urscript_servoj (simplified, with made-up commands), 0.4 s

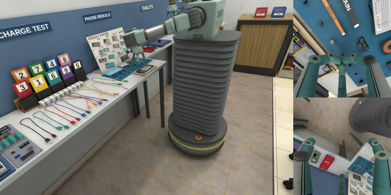R joints 103 53 -76 123 -119 133 114, 380 -247 1081, 0 0 -100, 0 100 0, 142, tips 0 -82 147, 71 41 147, -71 41 147. L joints 74 36 -86 101 -137 105 30, 492 168 831, 0 0 -100, 100 -2 0, 4, tips 0 10 133, 9 -5 132, -9 -5 132. Torso joints 349. Base. Camera -298 1200 1310, 49 -68 -54, -84 -54 -8
right: servoj([1.8032, 0.9331, -1.3328, 2.1523, -2.0741, 2.3293, 1.9947])
right: rq_move(0)
right: set_thumb([0.000, -0.082, 0.147])
right: set_index([0.071, 0.041, 0.147])
right: set_middle([-0.071, 0.041, 0.147])
left: servoj([1.2997, 0.6258, -1.5072, 1.7602, -2.3932, 1.8364, 0.5312])
left: rq_move(248)
left: set_thumb([0.000, 0.010, 0.133])
left: set_index([0.009, -0.005, 0.132])
left: set_middle([-0.009, -0.005, 0.132])
set_torso([0.349])
set_base([0.000, 0.000, 0.0000])

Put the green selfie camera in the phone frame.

right: servoj([1.8034, 0.9327, -1.3322, 2.1533, -2.0738, 2.3298, 1.9961])
left: servoj([1.2960, 0.6989, -1.5051, 1.8386, -2.3917, 1.8379, 0.5396])
left: rq_move(255)
left: set_thumb([0.000, 0.007, 0.131])
left: set_index([0.005, -0.003, 0.129])
left: set_middle([-0.005, -0.002, 0.129])
set_base([0.000, 0.000, -0.0005])
